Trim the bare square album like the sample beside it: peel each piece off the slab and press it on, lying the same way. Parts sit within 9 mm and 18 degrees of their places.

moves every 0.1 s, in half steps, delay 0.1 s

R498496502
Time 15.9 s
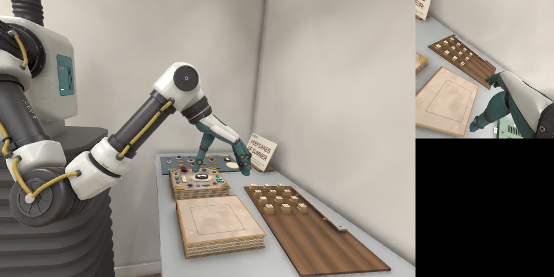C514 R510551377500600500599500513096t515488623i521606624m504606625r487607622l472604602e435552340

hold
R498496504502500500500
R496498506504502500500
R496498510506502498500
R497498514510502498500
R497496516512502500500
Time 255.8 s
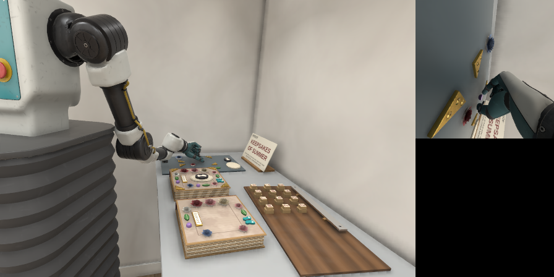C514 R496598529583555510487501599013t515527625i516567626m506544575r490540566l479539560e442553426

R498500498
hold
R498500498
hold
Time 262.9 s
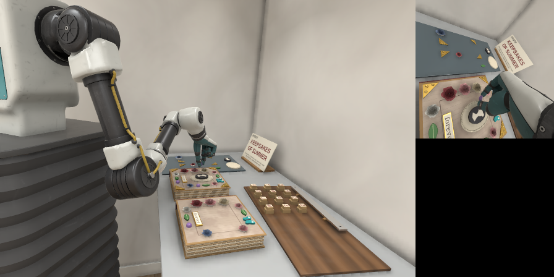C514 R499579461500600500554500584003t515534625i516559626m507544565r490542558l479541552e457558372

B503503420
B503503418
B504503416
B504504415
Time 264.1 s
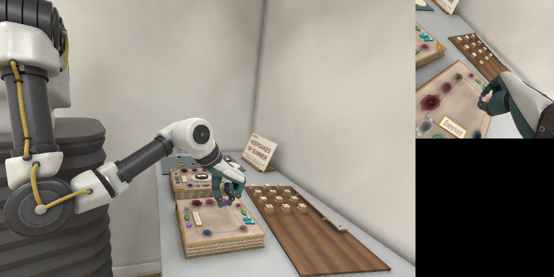C514 R516579384500600500594500534003t515534625i516559626m507544565r490542558l479541552e428558340

B501501469
B501501480
B500501490
hold
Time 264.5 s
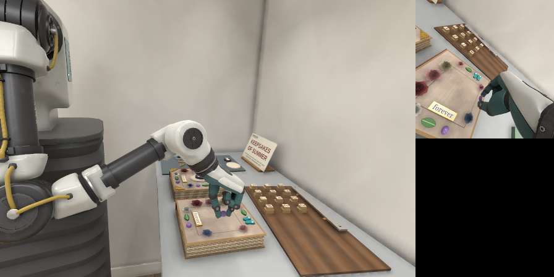C514 R514579373500600500597500524003t515534625i516559626m507544565r490542558l479541552e422558337

hold
Rt502509497
hold
hold
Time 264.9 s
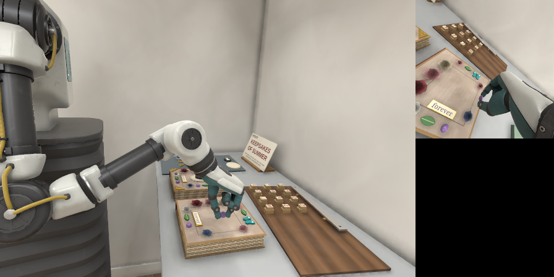C514 R514579373500600499597500524003t515534625i516559626m507544565r490542558l479541552e421558337

R500498502504500502500
R500498500510500502500
R502500498520500503500
R502502496528500507500
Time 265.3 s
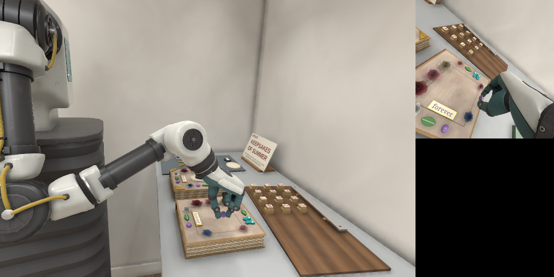C514 R514579373499600504597500524003t516534625i516559626m507544565r490542558l479541552e422556331

R502504496532498509500
R502504496534498509500
R502506498536500509500
R502506498536500511500
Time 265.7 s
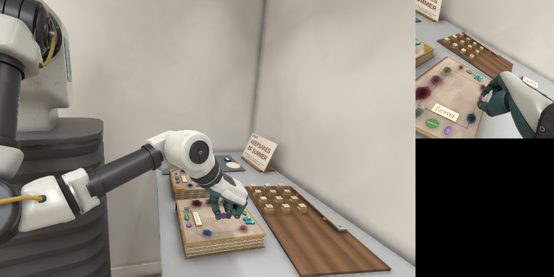C514 R514580372494597523597500525003t516534625i516559626m507544565r490542558l479541552e424548316

R502508498536500511500
R502508498536500509500
R502508498534500509500
R502508498534500509500
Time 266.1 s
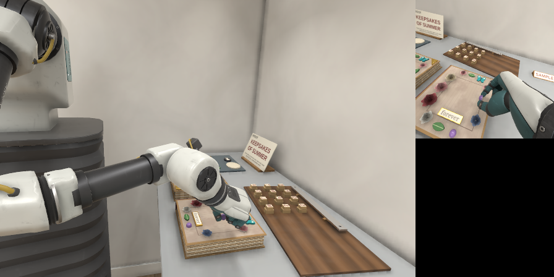C514 R515582372487586550597500525003t516534625i516559626m507544565r490542558l479541552e427535302

R504510498536500509500
R502512496536500509500
R502512498534500511500
R500510498534500511500
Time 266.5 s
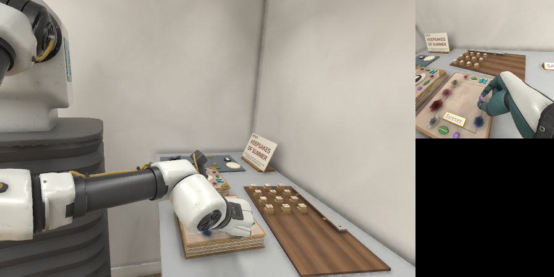C514 R515584372483572567597500525003t516534625i516559626m507544565r490542558l479541552e429532299

R500510500536500511500
R500512500536500509500
R500514502536500509500
R500512502534500509500
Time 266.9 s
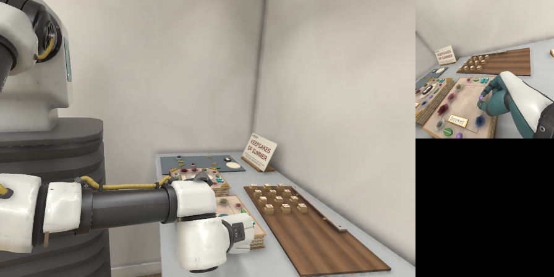C514 R515586372479552583597500525003t516534625i516559626m507544565r490542558l479541552e432532300

R500512502534500509500
R500510502532498509500
R498508502524498507500
R498504502514500503500
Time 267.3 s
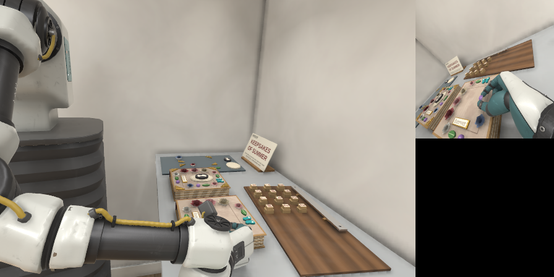C514 R515588372476530592597500525003t516534625i516559626m507544565r490542558l479541552e435537307

R498502502506500502500
hold
R498496502500500500500
hold
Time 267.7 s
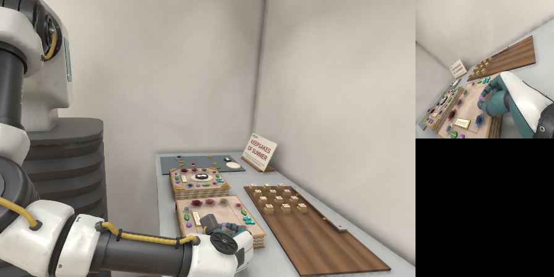C514 R515589372475522594597500525003t516534625i516559626m507544565r490542558l479541552e436539310

hold
R500500502
R504504502
R504504504
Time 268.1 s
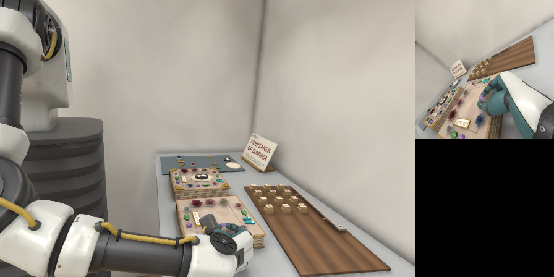C514 R515589372476523594597500525003t516534625i516559626m507544565r490542558l479541552e436539309

R502504504
R500502502
R500502502
R498502502
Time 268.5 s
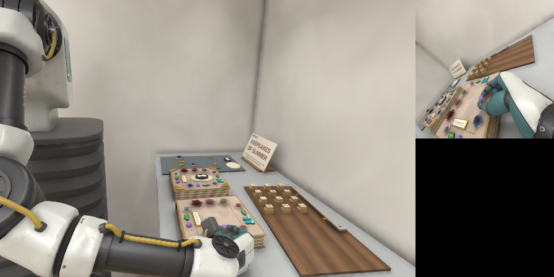C514 R516590372476523594597500525003t516534625i516559626m507544565r490542558l479541552e436540311

R498502502
R498496502
hold
hold
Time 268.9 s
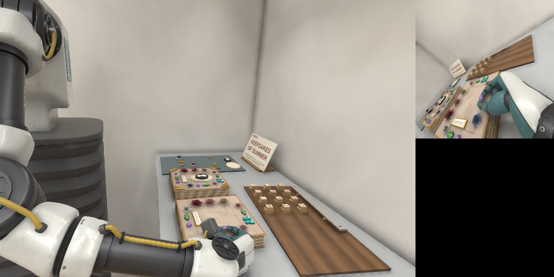C514 R516591372476523594597500525003t516534625i516559626m507544565r490542558l479541552e436540311

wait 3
Rt500504499i500496499
Rt500499500i500499500
Rt500498500i500502500
Rt500496500i500504500
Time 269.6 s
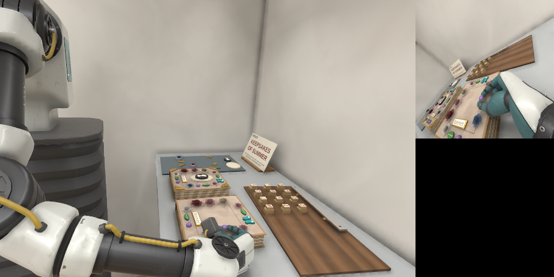C514 R516590372476523594597500525004t516533625i516560626m507544565r490542558l479541552e436540311

Ri500504500
Ri499504500
Ri499502500m500500502r500500503l500498502
Rt499500500m500497504r500500504l501497503
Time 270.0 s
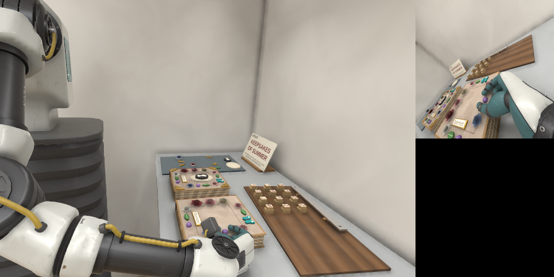C514 R516590372476523594597500525010t516529625i516564626m507544565r490542558l479541553e436540311

Ri500499500m500499507r500500504l500499505
Rr500501503l500500504
Ri500499499r500500502
Rm500501503r500500502
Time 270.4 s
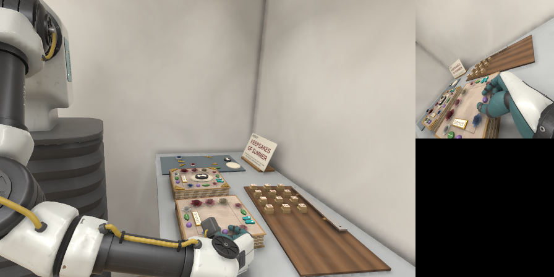C514 R516590372476523594597500525009t515529625i516564626m507543571r490543562l478539557e436540311

Rl501500502
Rr500499501
R498490502498500500500m499500501r500499501
R498484502496500500500
R500476502490500498500r500499501
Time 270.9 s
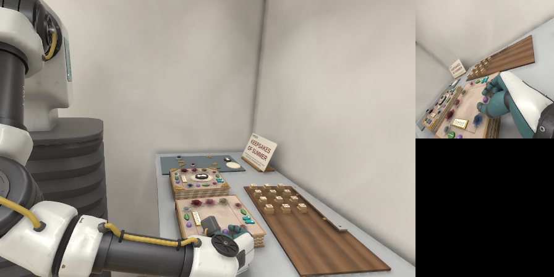C514 R516590372476523594597500525009t515529625i516564625m506543574r490542565l479539559e436540311

R500474502482500497500
R500476502474500493500r500499501
R502480502468500491500
R504484502466502491500
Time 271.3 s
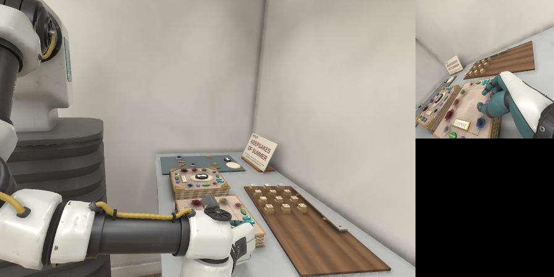C514 R516586372477537590597500525009t515529625i516564625m506543574r490541566l479539560e434535305

R504484504464504491500
R502486504464504491500
R502488506466504491500
R504490506466504491500
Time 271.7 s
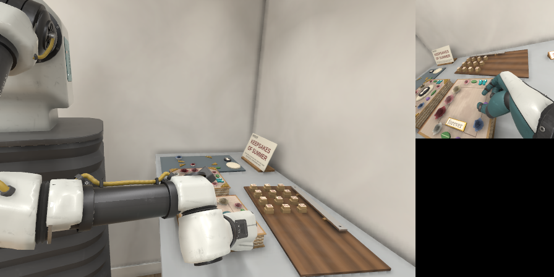C514 R517584372481559578597501523009t515529625i516564625m506543574r490540566l479539560e432531300

R504490506466506491500
R502490504466506491500
R502492504466508493500
R502492506466508493500
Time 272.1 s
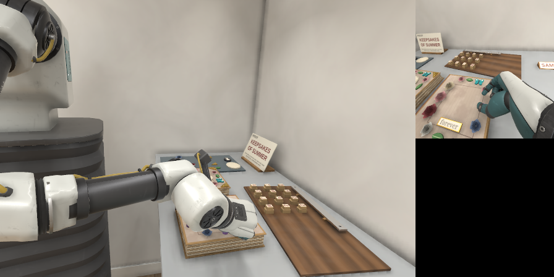C514 R518583371488579560598501519009t515529625i516564625m506543574r490540566l479539560e427536302

R504492506466508493500
R504494506466508493500
R504494506466510495500
R502494506466512495500
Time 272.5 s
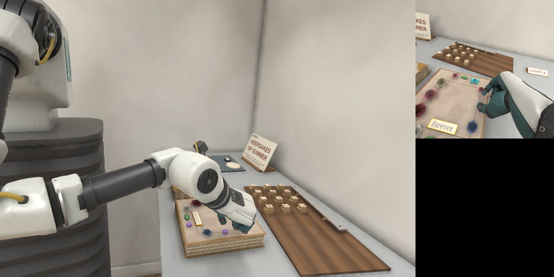C514 R519583371495591541599500512009t515529625i516564625m506543574r490540566l479539560e425545312

R502494506466512495500
R502494508464512497500
R504496508466512499500
R504496508466512499500
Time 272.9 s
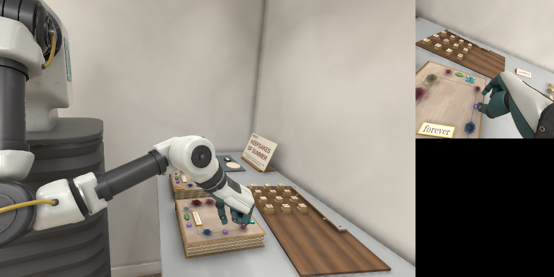C514 R519582372499598521600500505009t515529625i516564625m506543574r490540566l479539560e424553325

R502498506468512499500
R500496506476510499500
R500498504484506501500
hold
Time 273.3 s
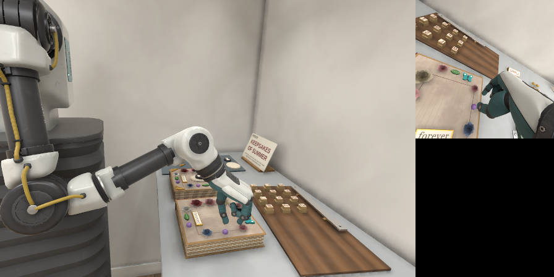C514 R520582372500600502600500497009t515529625i516564625m506543574r490540566l479539560e424560347

R500498500496500500500
hold
hold
hold
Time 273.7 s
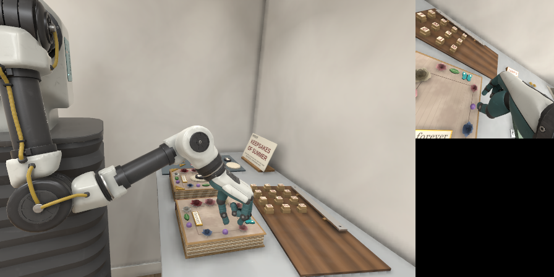C514 R520582371500600500600500497009t515529625i516564625m506543574r490540566l479539560e424560348

hold
hold
R498496504
hold
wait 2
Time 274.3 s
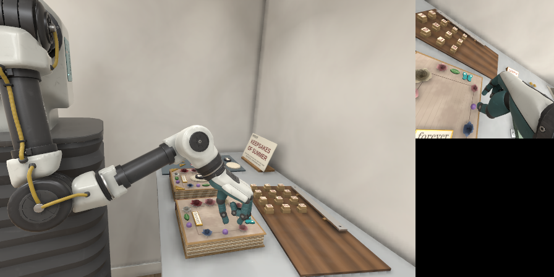C514 R520582372500600500600500497009t515529625i516564625m506543574r490540566l479539560e424560348

Rt504502500i499504501m500500501
Rt528515496i499521501m500500514r500499505l500500501
Rt546532484i502552492m498528545r498509535l500500514
Rt546549468i508564480m497581545r494551554l492521540
Rt521556457i507555474m496602517r493595532l482562538
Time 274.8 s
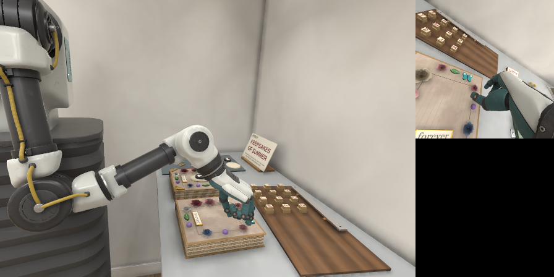C514 R520582372500600500600500497012t552549618i515599624m505552606r490541587l479538568e424560348

Rt498546462i509528482m501580488r493595497l481577515
Rt487528478i506510491r498559477l485561489
Rt492510492i503498502m502507494r500516489l496522489
Rt497494506i495477517m500479512r501496503l498506495
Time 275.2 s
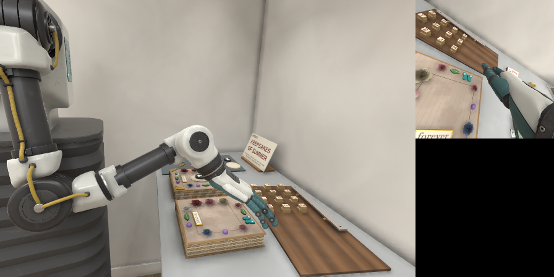C514 R520582372500600500600500497026t560602575i526639602m504647608r482642600l459615593e424560348

Rt495479513i490444527m499431514r503455521l501485508
Rt484465513i493421519m501404481r506413502l511444508
Rt472457503i497432506m502422455r507411465l518425479
Rt471462494i500461497m503463454r505444447l516442461
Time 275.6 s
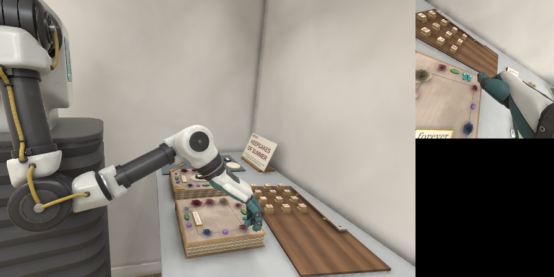C514 R520582372500600500600500497000t548578588i517574629m504562611r487575617l465580604e424560348

Rt479474493i501486497r502483460l510477464
Rt490488496i500496499m500499492
Rt495496498i500498500l501500494
R498502500t497498499i500498499l500500496
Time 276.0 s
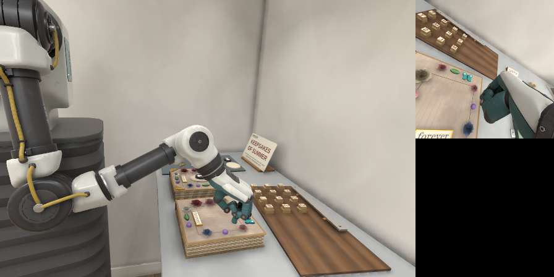C514 R520582372500600500600500497000t523546582i517550625m506543575r490540567l477538564e424560348

R494510500t498498499
R494518500t499499499
R496524502
R498522502i500502501
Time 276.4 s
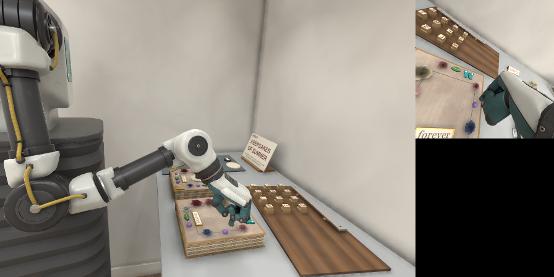C514 R519585371500600500600500497000t521544580i518546624m506543574r490540566l478539560e423560348

R498518502i500502501
R498510500
R496504502
R492500502
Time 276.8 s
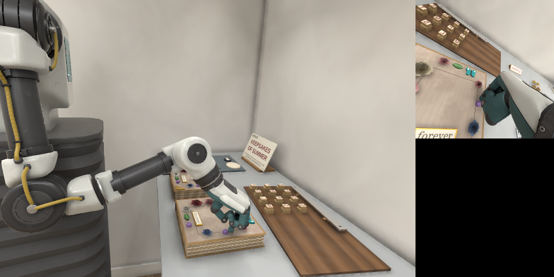C514 R519589371500600500600500497000t521544580i518547624m506543574r490540566l478539560e421560348

R488498502
R488498502
R488498502
R488498502
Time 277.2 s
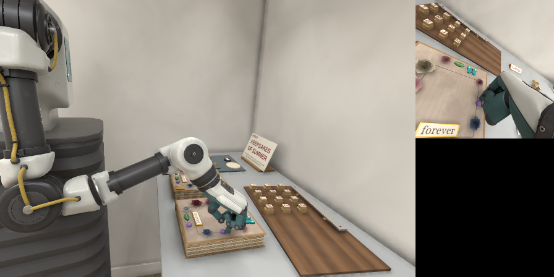C514 R517589372500600500600500497000t521544580i518548625m506543574r490540566l478539560e419561348

R488496502
R490496502
R492498502
R496496502
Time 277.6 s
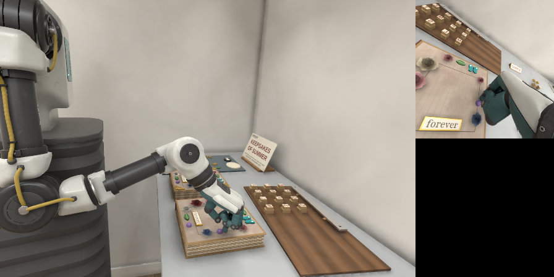C514 R515589372500600500600500497000t521544580i518548625m506543574r490540566l478539560e417561348

R500492502
R502484502
R500478502
R498476502
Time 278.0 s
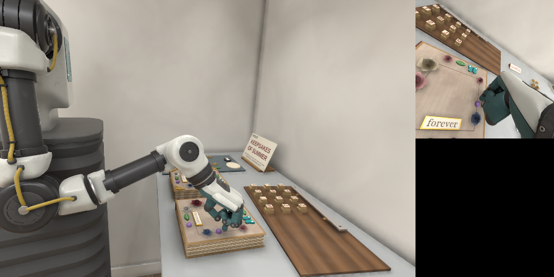C514 R515587372500600500600500497000t521544580i518548625m506543574r490540566l478539560e417561348

R494478502
R494486502
hold
R498496502
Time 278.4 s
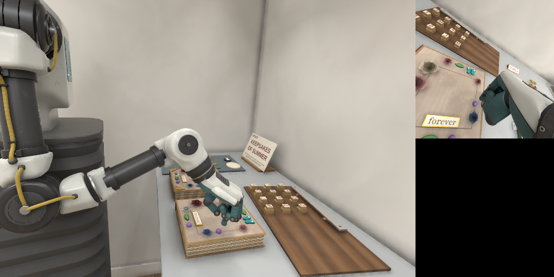C514 R514584372500600500600500497000t521544580i518548625m506543574r490540566l478539560e418561348

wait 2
R490502504
R484506505
R482510505
R488510500
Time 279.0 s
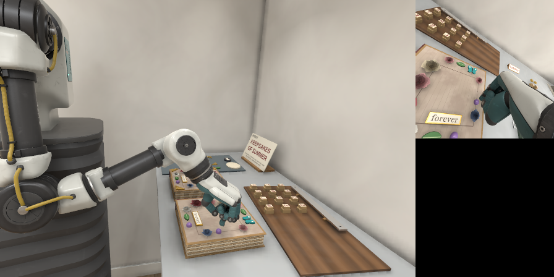C514 R513585372500600500600500497000t521544580i518548625m506543574r490540566l478539560e416561348

R494510500
R498508500
R500504502
R500504502
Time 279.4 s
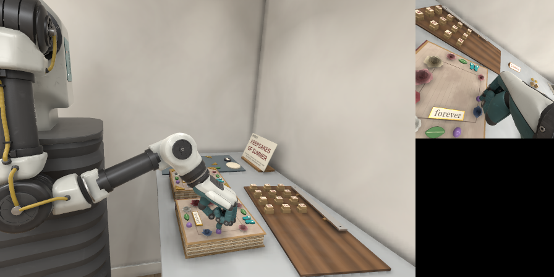C514 R511587372500600500600500497000t521544580i518548624m506543574r490540566l478539560e414561348

R500506502
R498508502i499501500
Ri499502501
hold
hold
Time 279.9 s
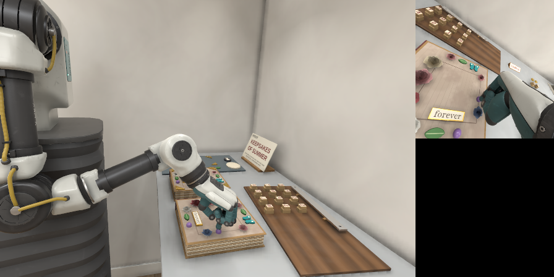C514 R512587372501600500600499497000t521544580i517546624m506543574r490540566l478539560e414561348

R498502502i499503501
R498492502i499502501
R498472502
R500450502i500501500
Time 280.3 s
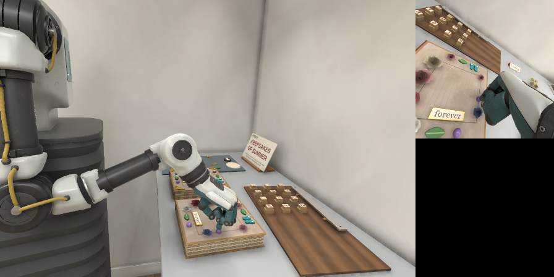C514 R511587372500600500600500497000t521544580i517548625m506543574r490540566l478539560e415561348

R500440502
R498444502500500502500i500499500
R498458502
R500476502i500499500
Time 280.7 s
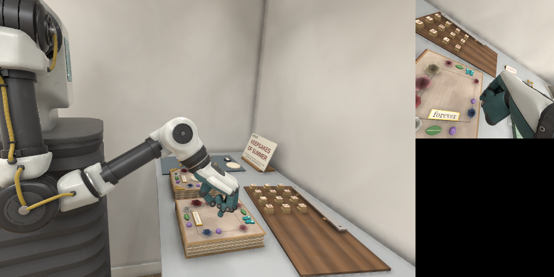C514 R511577372500600500600500496000t521544580i517549625m506543574r490540566l478539560e418561348

hold
hold
hold
B502503502
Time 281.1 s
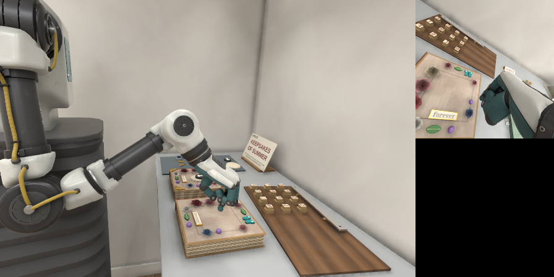C514 R511574372499600500600501497000t521544580i517548625m506543574r490540566l478539560e420561348

B507513506
B515526513
B522540520
B527548524
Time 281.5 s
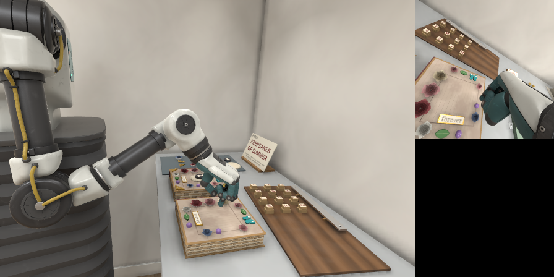C514 R513574385499600501600501500000t521544580i517548625m506543574r490540566l478539560e422561361

B529553526
B528552526
B525546523
R498498490 B520536518
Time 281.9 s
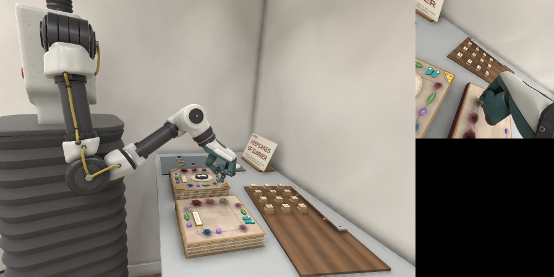C514 R515574418499600500600501506000t521544580i517548625m506543574r490540566l478539560e425561381

B513523512
hold
hold
hold
